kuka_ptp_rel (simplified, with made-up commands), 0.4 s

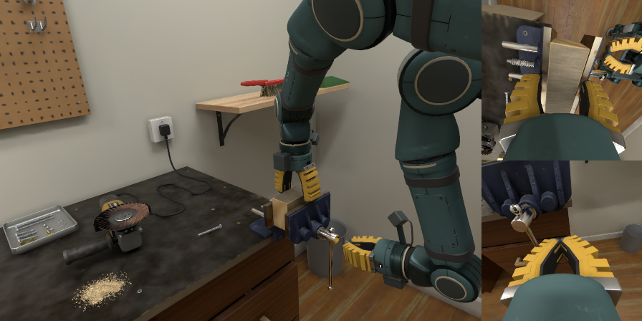R joints -26 90 -20 117 24 -93 9, 527 -65 805, 98 0 -21, 0 -100 0, 0. L joints -10 67 12 69 -37 56 -50, 645 -20 927, 0 -1 -100, -100 0 0, 55. Torso joints 161. Camera 242 464 1225, 73 -60 -32, -65 -75 -9

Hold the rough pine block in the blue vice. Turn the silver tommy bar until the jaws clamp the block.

R: PTP_REL {A1 0.07, A2 -0.08, A3 -0.12, A4 -0.42, A5 -0.14, A6 0.45, A7 -0.12}
L: PTP_REL {A1 -0.18, A2 0.00, A3 -0.15, A4 0.02, A5 -0.12, A6 0.03, A7 0.17}
L: GRIP(53.5)
